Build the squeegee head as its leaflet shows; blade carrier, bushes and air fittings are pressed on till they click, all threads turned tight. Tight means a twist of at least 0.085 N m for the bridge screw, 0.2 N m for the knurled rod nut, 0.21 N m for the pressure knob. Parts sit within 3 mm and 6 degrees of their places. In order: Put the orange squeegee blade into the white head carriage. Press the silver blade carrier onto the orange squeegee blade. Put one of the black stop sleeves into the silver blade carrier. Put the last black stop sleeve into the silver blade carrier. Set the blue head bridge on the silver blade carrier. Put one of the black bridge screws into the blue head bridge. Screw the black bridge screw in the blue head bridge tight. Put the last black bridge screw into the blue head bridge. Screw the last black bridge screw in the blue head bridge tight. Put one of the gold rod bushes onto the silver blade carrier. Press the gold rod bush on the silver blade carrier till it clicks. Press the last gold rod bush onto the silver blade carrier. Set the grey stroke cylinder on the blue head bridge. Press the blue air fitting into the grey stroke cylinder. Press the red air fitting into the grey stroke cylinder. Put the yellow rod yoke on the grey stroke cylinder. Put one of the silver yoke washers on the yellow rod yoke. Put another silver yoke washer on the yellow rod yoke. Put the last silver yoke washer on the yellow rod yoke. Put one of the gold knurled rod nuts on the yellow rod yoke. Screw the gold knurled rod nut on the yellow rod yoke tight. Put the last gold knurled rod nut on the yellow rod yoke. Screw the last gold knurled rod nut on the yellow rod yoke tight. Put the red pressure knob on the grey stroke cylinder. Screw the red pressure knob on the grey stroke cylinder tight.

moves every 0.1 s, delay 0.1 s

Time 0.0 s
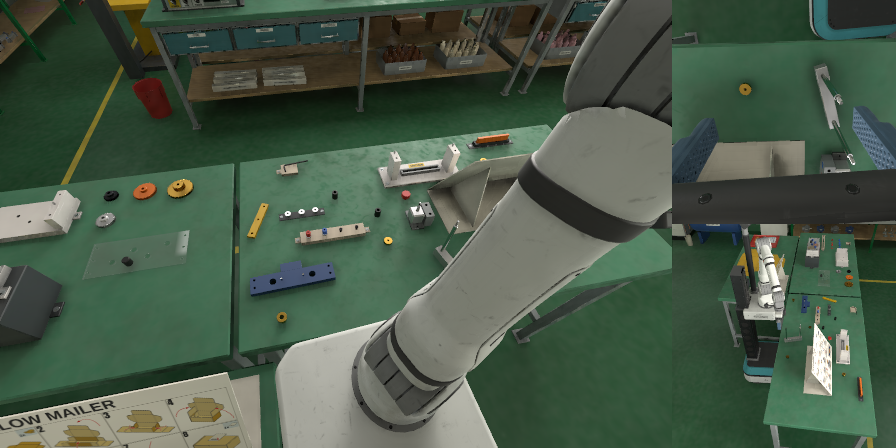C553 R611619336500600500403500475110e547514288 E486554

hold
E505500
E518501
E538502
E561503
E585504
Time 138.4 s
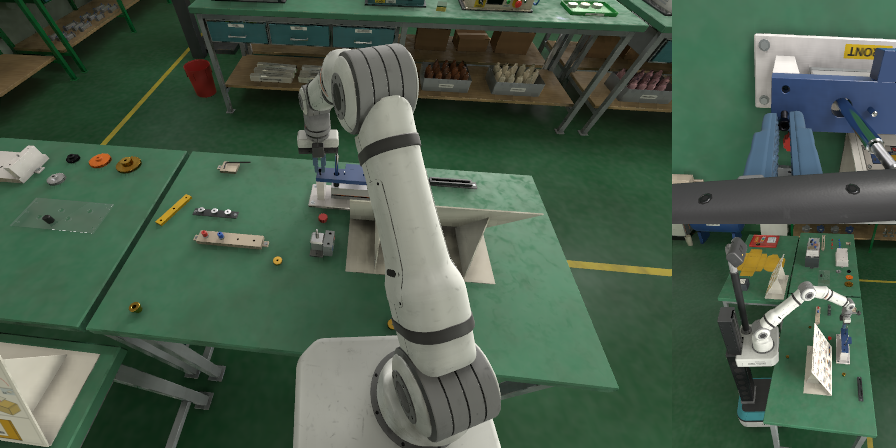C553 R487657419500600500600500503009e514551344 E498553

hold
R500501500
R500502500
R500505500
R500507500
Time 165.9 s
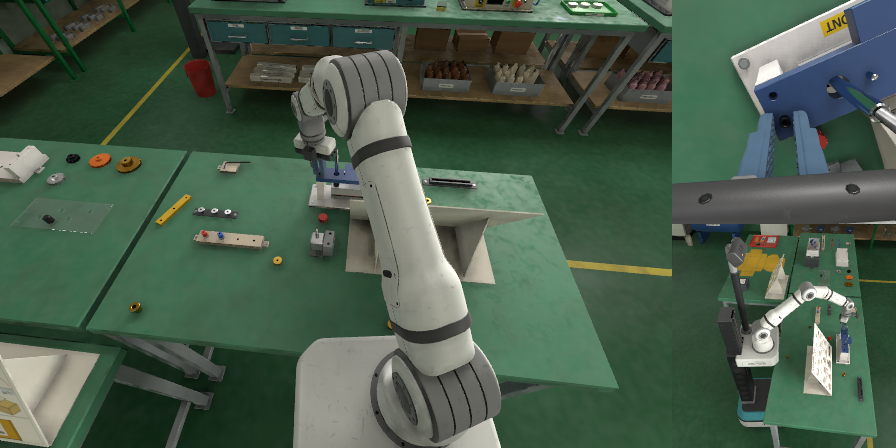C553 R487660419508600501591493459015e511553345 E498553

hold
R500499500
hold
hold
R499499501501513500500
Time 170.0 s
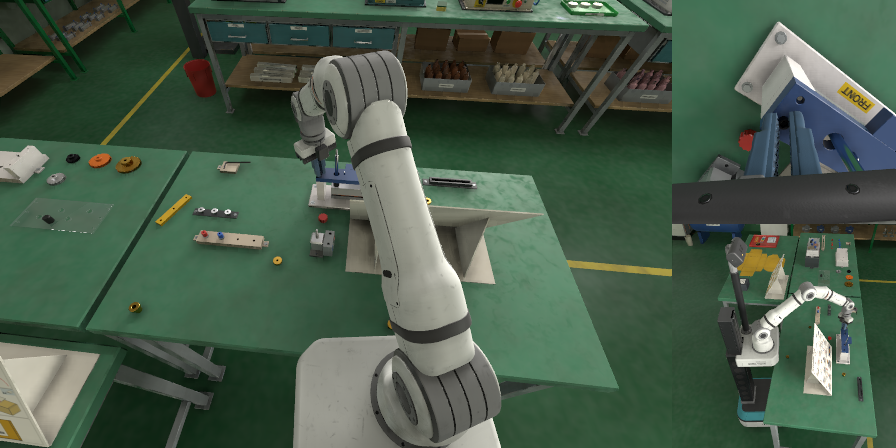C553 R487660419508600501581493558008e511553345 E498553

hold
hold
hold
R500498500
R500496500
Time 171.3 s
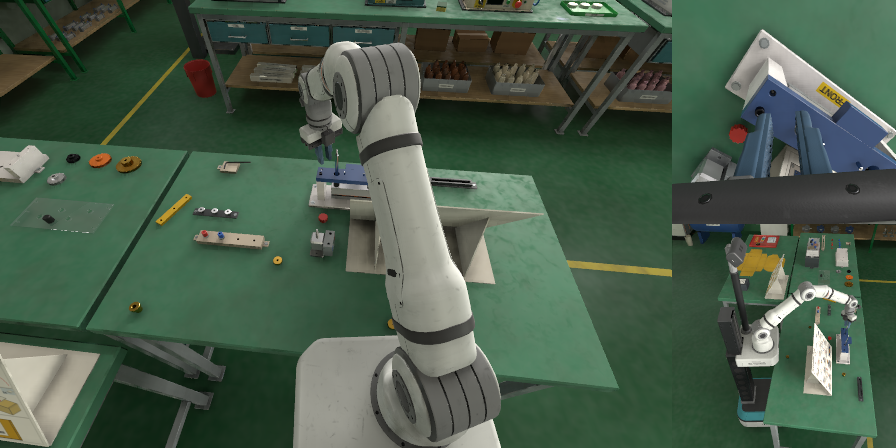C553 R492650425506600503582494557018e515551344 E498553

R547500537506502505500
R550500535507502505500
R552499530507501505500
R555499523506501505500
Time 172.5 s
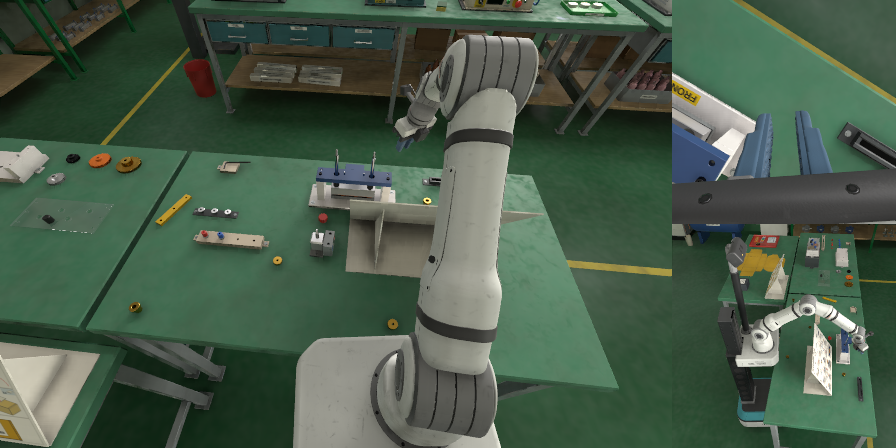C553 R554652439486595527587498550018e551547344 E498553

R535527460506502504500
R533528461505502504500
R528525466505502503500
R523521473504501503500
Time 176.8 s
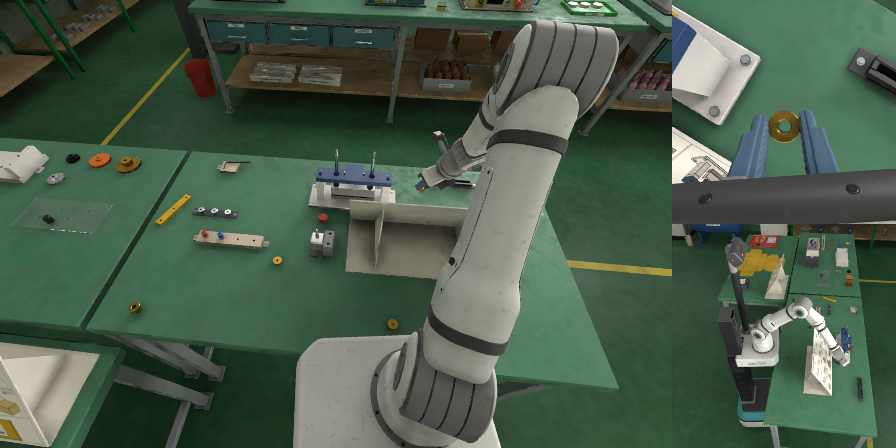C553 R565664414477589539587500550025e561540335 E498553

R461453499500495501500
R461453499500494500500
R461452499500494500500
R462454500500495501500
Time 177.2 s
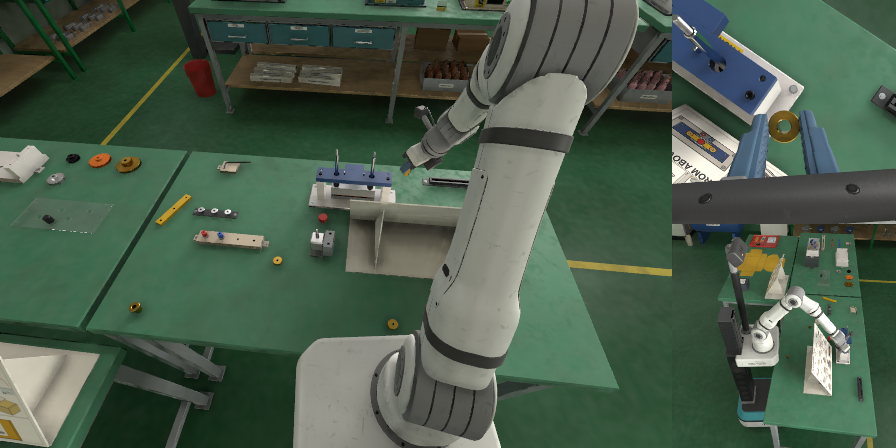C553 R549645414474589537583500556025e551530325 E498553

R465459500500495501500
R470470500500496500500
R477485500500497500500
R486499500
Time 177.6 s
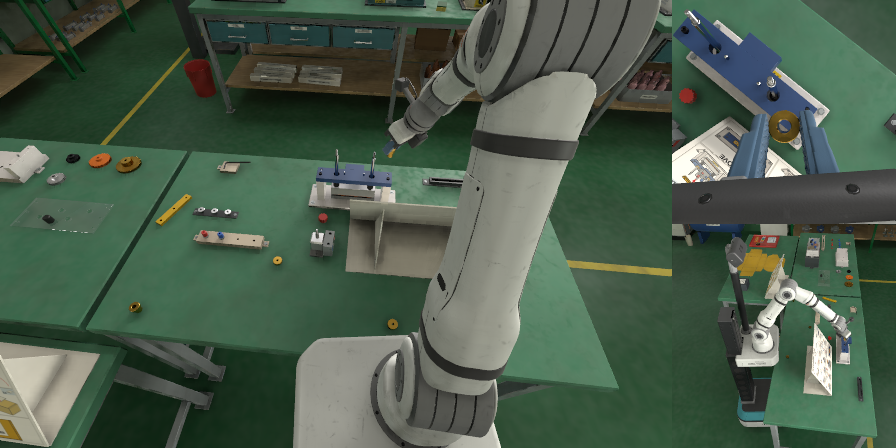C553 R535629413472589536579500562025e544524316 E498553

R494508500
R498510500500499500500
R499507499
R500504500
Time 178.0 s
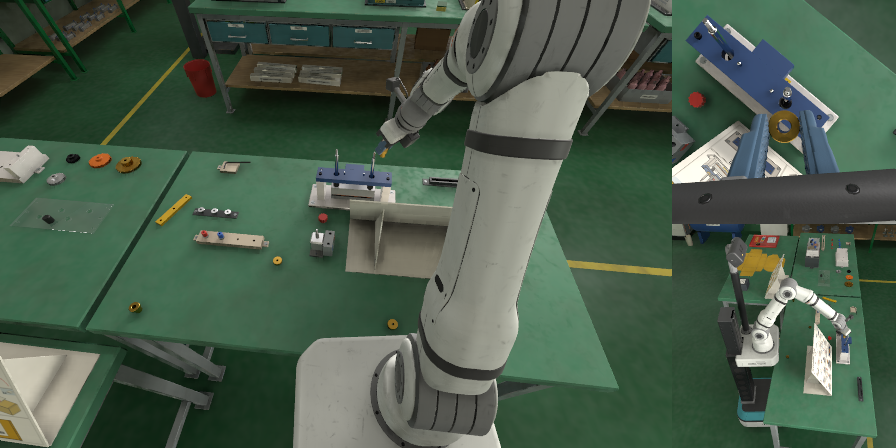C553 R531631413471589535578500563025e543524317 E498553

hold
R500500500
hold
hold
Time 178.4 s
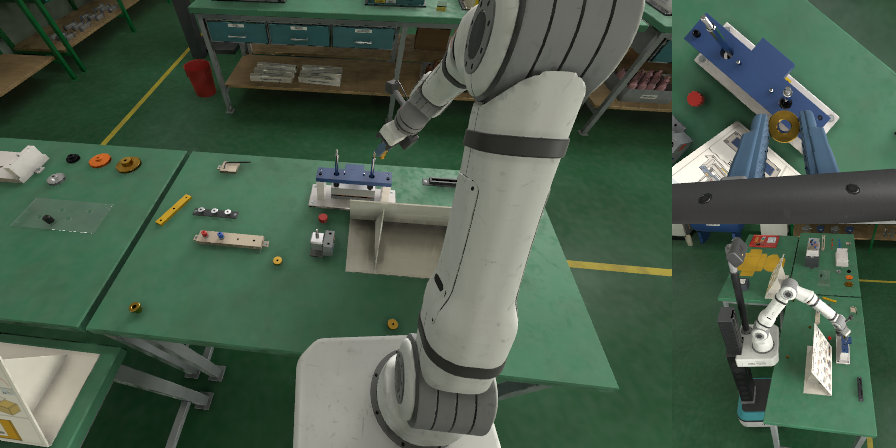C553 R531632413471589535577500563025e543525317 E498553

hold
R498500504
R495500510499500501500
R491500516498500501500
R490500519497500501500
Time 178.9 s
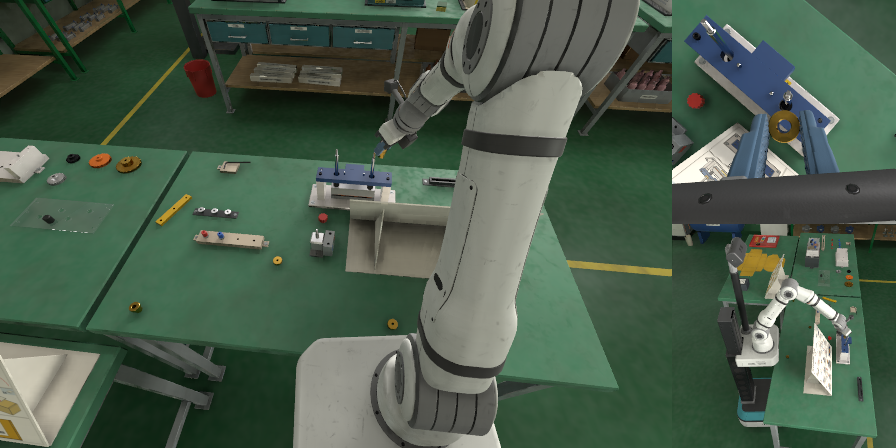C553 R530632415471589535577501563025e543525319 E498553

R492501515
R496502508
R498503503
R499504500
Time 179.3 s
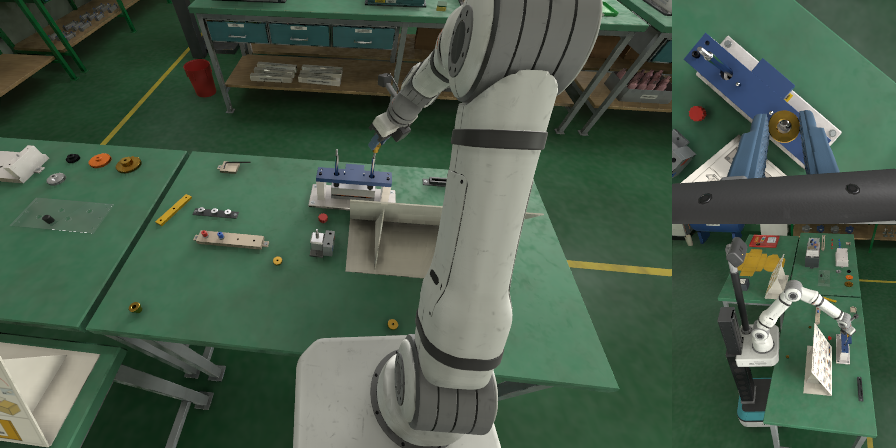C553 R527632420470590532577503563025e542528324 E498553

R500508499
R500511499
R500514499
R500514500
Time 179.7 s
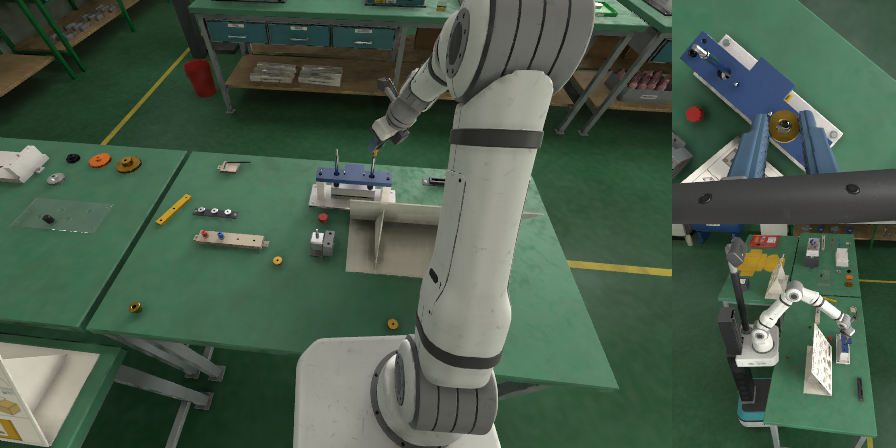C553 R527635420470590532577503563025e542529325 E498553

R500512499
R500508499
R500504499
hold
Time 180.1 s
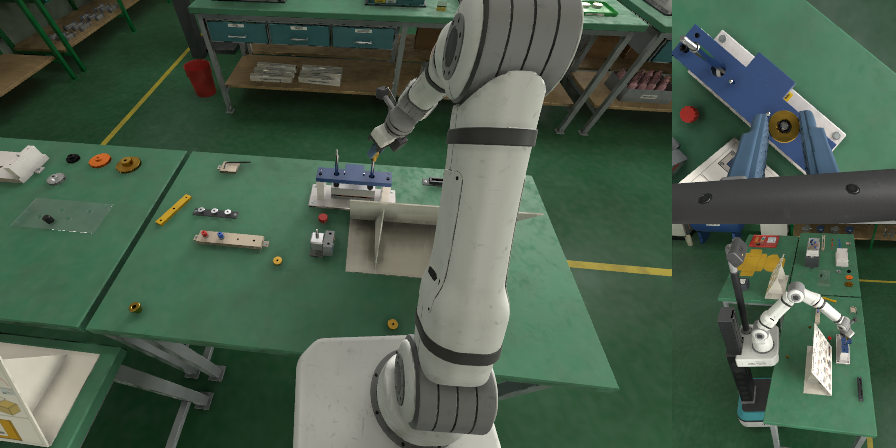C553 R527640420470590532577503563025e542531327 E498553

hold
hold
R500503499
R500507499501500500500
R500515497502500500500
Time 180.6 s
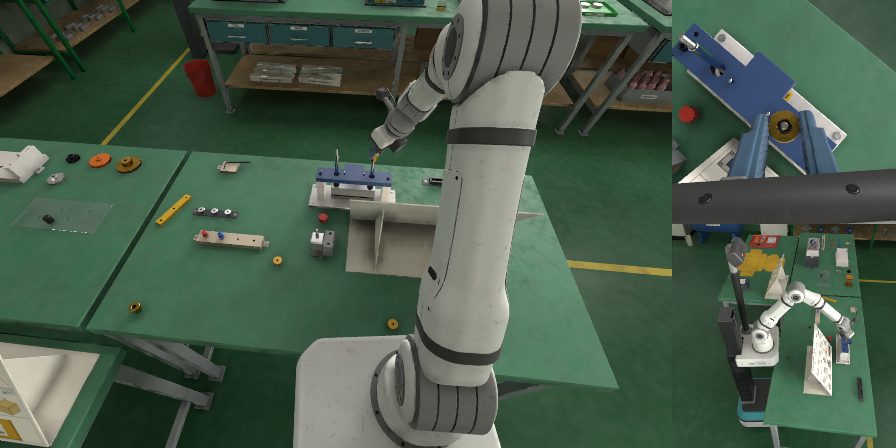C553 R527641420470590532577503563025e542531328 E498553

R500521496
R500524496502500499500
R500524497
R500521499
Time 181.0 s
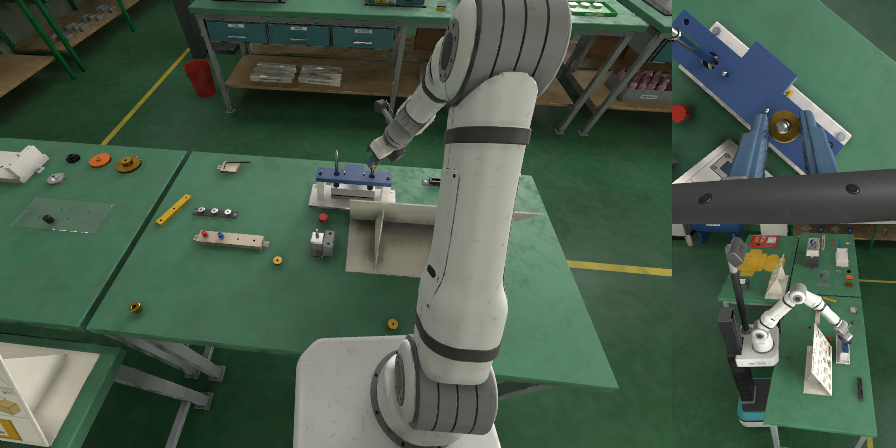C553 R527649419470589534577501563025e542533330 E498553

R500519499
R500515500
R500513499
R500509500
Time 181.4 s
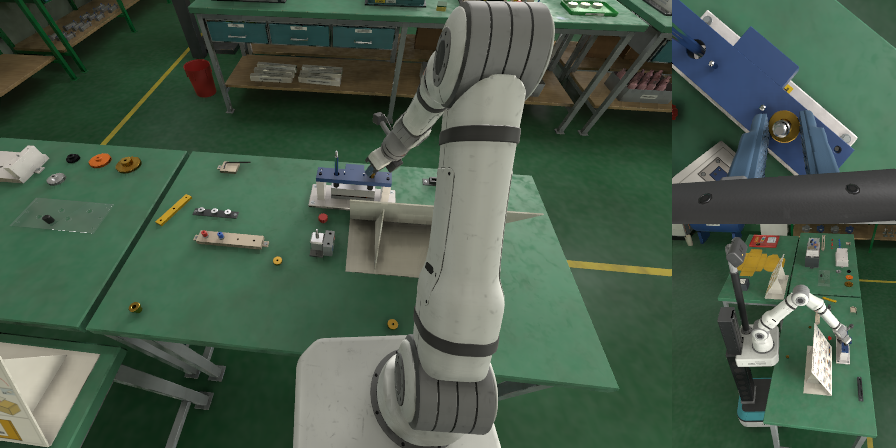C553 R527657419471589535577501563025e542536334 E498553

R500505500
R500502500
hold
hold
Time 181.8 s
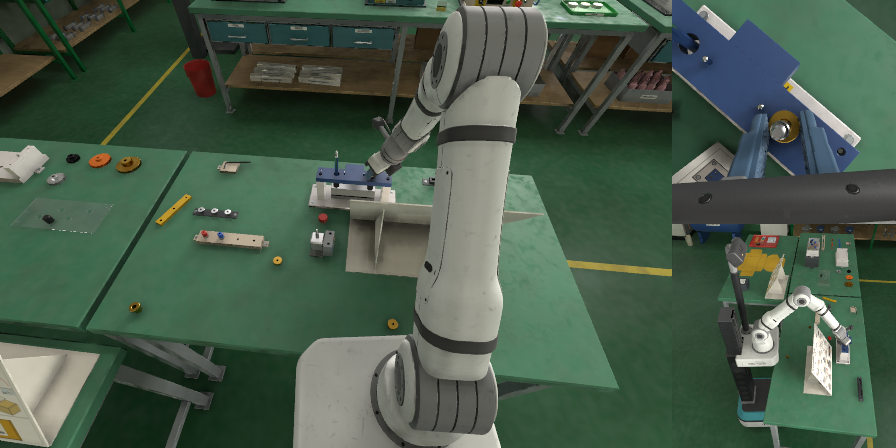C553 R527659419471589535577500563025e542538336 E498553

R500501500500500500510
R500501500500500500506
hold
hold
R499497500
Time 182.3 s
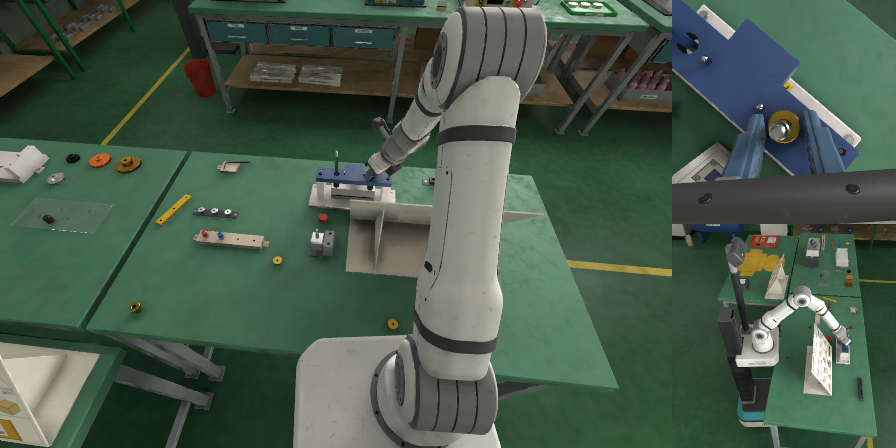C553 R527660419471589535577501563031e542538336 E498553

R499494501
R498492502
R498492502
R499493501
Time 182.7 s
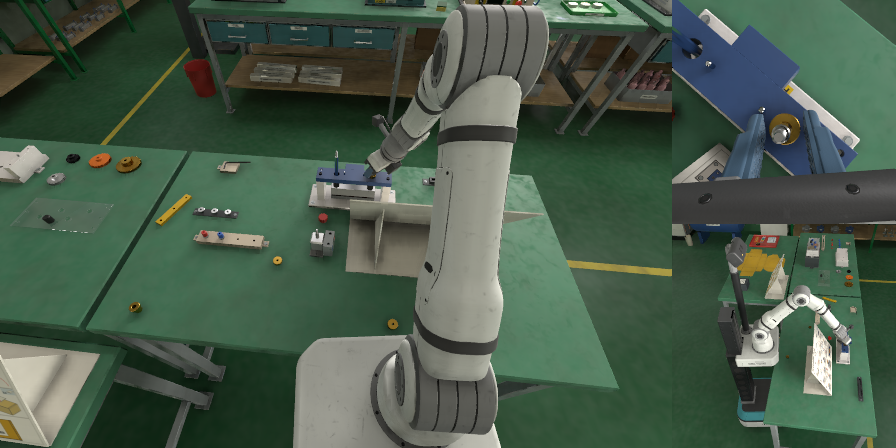C553 R526657419471589535577501564031e542537335 E498553

hold
hold
hold
hold
R500500500500500500482
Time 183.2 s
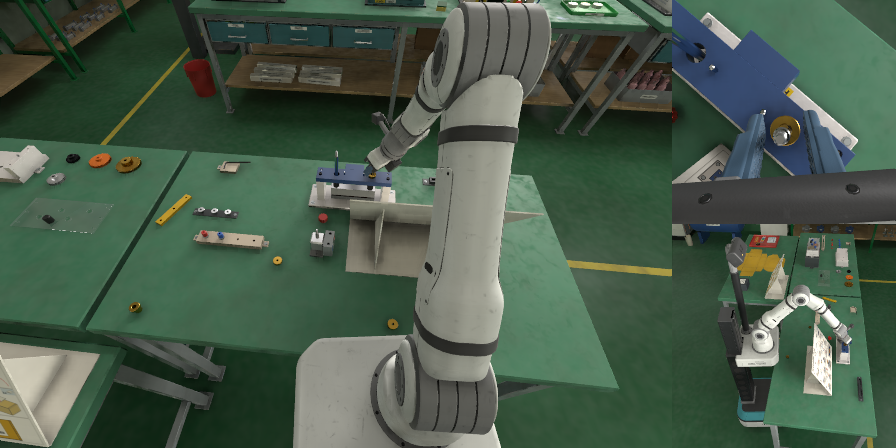C553 R526656419471589535577501563031e542537334 E498553

hold
hold
hold
hold
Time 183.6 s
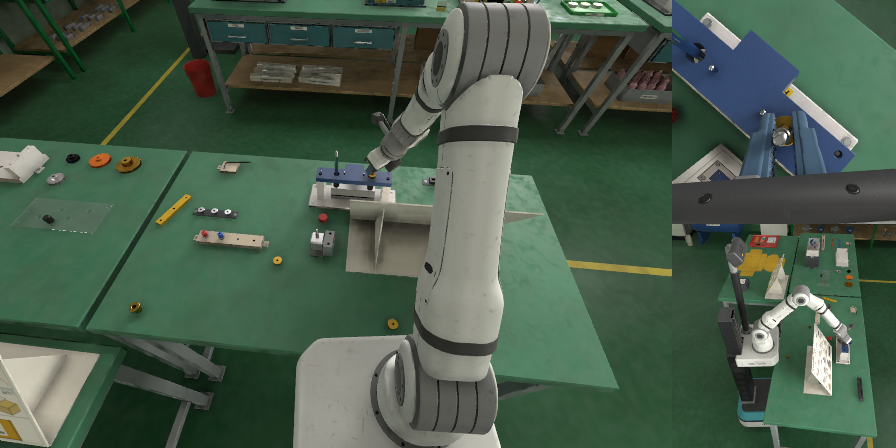C553 R526656419471589535577501563013e542537335 E498553

hold
R500501500
R500503500
R500507500
R500509500
R500511499
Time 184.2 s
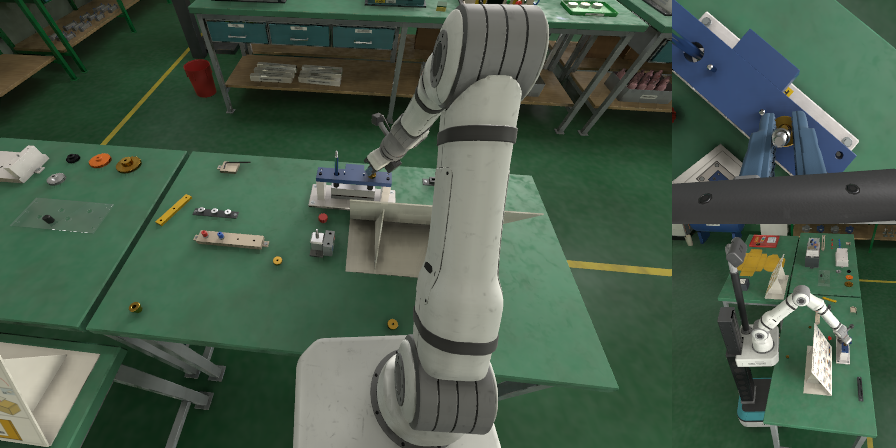C553 R526657420471589535577501563013e542537335 E498553

R500513499
R500514499
R500514500
R500511500
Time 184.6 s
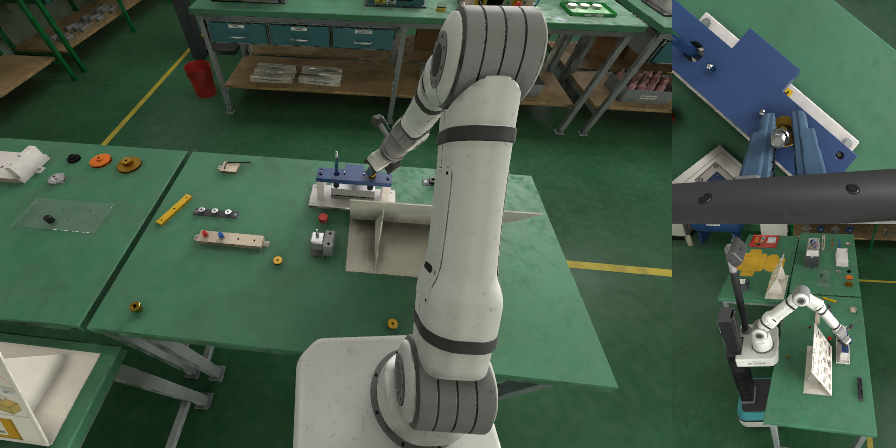C553 R526658420470588536577500563013e542538336 E498553

R500507500
R500503500
R500498500
R500496500
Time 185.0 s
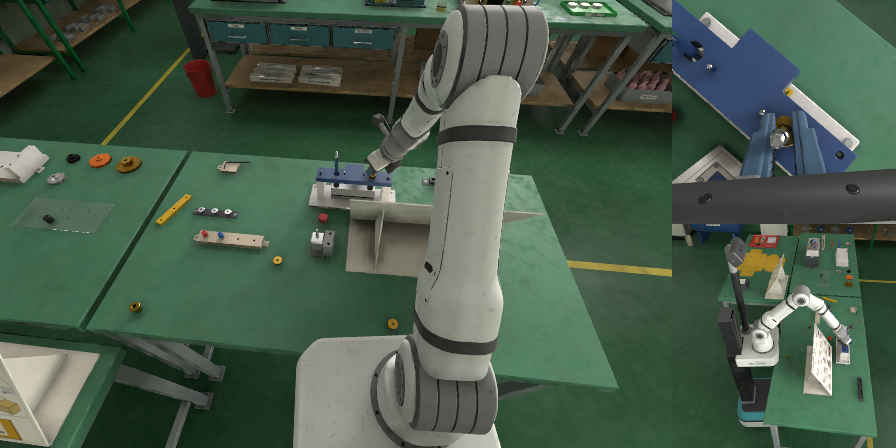C553 R526657420470589535577501563013e542537336 E498553

hold
hold
hold
R500500500500500500518
hold
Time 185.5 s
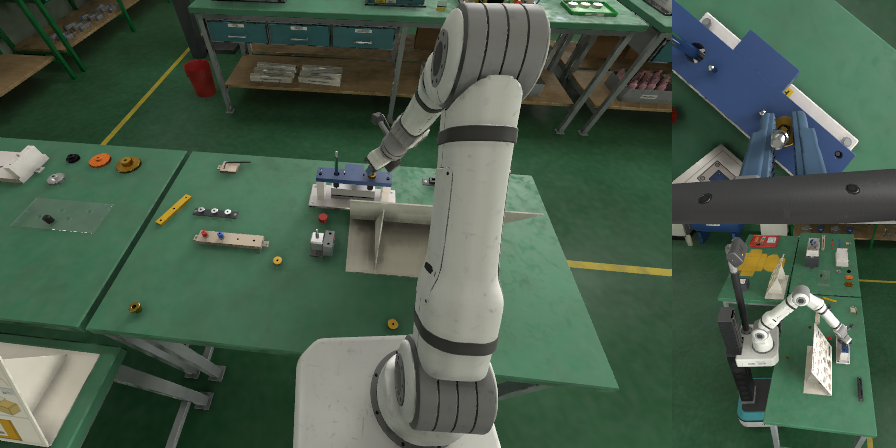C553 R526656420471589535577501563013e542537335 E498553

hold
hold
hold
hold
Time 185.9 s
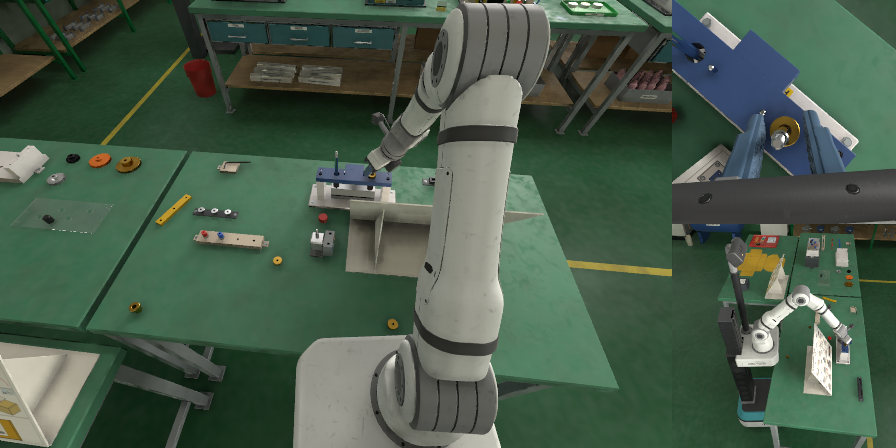C553 R526657420471589535577501563031e542537335 E498553

R500500499
R501503499
R501505498
R502507498
R502507498
hold
